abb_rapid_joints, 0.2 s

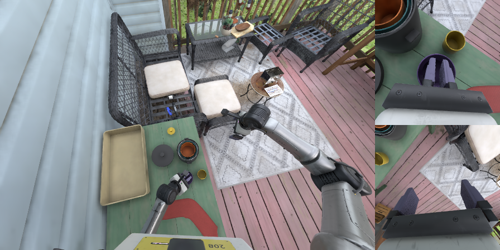R joints 42 48 -54 115 -122 91 -21, 470 -233 285, 14 8 -99, 96 -27 11, 94. L joints -32 1 -24 112 16 -44 138, 236 4 75, 45 -54 -71, -77 -64 0, 13. Torso joints 548. Base. Camera 219 2 874, 40 1 -91, 4 -100 0
T_ROB_R: MoveAbsJ [42.3,47.8,-54.1,114.5,-122.5,90.8,-20.6], vmax, fine, tool0;
T_ROB_R: g_MoveTo 94.0;
T_ROB_L: MoveAbsJ [-32.0,0.6,-23.7,111.7,16.2,-44.1,138.5], vmax, fine, tool0;
T_ROB_L: g_MoveTo 13.0;
Set_torso [548.1];
Set_base [0.0,0.0,0.0];

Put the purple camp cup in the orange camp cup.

T_ROB_L: MoveAbsJ [-31.7,0.5,-23.7,111.2,16.3,-44.0,138.4], vmax, fine, tool0;
T_ROB_L: g_MoveTo 38.8;
Set_base [-0.2,0.0,0.0];
